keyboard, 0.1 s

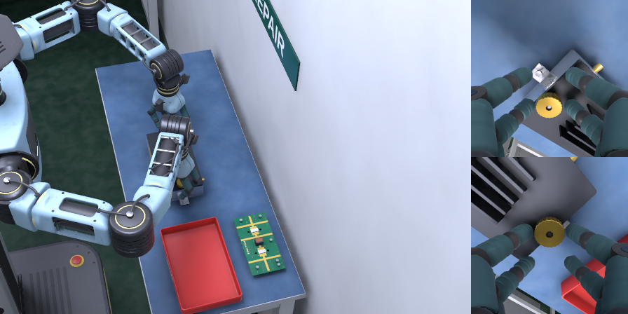R -102 1483 1138, 0 100 0, 87 0 -49, 31, tips 19 -23 131, 19 24 131, -19 24 131, -19 -24 131. L -137 1482 1358, 0 100 0, 84 0 -54, 31, tips 19 23 131, 19 -24 131, -19 -24 131, -19 24 131. Base. Camera 2349, 2 77 64, 100 -3 0

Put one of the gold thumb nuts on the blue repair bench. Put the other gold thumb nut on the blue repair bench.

R> a2 w4 e12 x9 thumb 0 2 0 index 0 -2 0 middle 0 -2 0 ring 0 1 0 L> d2 s4 e13 x9 thumb 0 -3 0 index 0 1 0 middle 0 2 0 ring 0 -1 0
